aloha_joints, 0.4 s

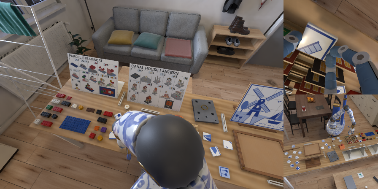R joints -94 31 -4 123 3 27 -33, 52 380 80, 1 0 -100, -52 86 -1, 33, tips 0 -59 149, 6 4 146, -6 4 146. Torso joints 533. Base. Head 45 54. Camera -8 203 788, 42 42 -81, 71 -71 0
[-1.648, 0.535, -0.061, 2.140, 0.054, 0.472, -0.568, 0.23, 0.000, -0.059, 0.149, 0.006, 0.004, 0.146, -0.006, 0.004, 0.146, 0.533, 0.000, 0.000, 0.000, 0.785, 0.936]

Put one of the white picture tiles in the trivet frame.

[-1.445, 0.383, -0.147, 2.392, 0.116, 0.386, -0.650, 0.13, 0.000, -0.054, 0.149, 0.001, 0.001, 0.144, -0.002, 0.001, 0.144, 0.532, 0.000, 0.000, 0.000, 0.785, 0.936]
